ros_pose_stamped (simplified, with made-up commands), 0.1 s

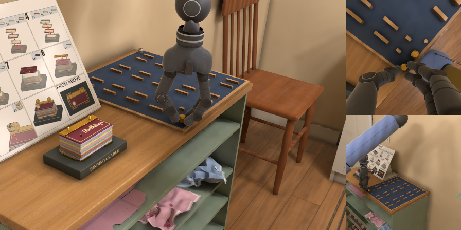R 543 -57 838, 0 0 -100, -92 -40 0, 10, tips 0 -17 176, 15 18 178, -15 13 178. Camera 264 880 1346, 27 -84 -46, -94 -34 7
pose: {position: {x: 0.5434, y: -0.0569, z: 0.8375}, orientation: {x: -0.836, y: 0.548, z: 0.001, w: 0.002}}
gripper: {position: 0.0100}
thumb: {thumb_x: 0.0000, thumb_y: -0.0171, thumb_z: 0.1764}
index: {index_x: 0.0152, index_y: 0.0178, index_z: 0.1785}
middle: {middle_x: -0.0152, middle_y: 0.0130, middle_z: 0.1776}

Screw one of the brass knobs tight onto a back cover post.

pose: {position: {x: 0.5466, y: -0.0511, z: 0.8555}, orientation: {x: -0.850, y: 0.526, z: 0.001, w: 0.003}}
gripper: {position: 0.0000}
thumb: {thumb_x: 0.0000, thumb_y: -0.0142, thumb_z: 0.1755}
index: {index_x: 0.0152, index_y: 0.0132, index_z: 0.1771}
middle: {middle_x: -0.0152, middle_y: 0.0128, middle_z: 0.1776}
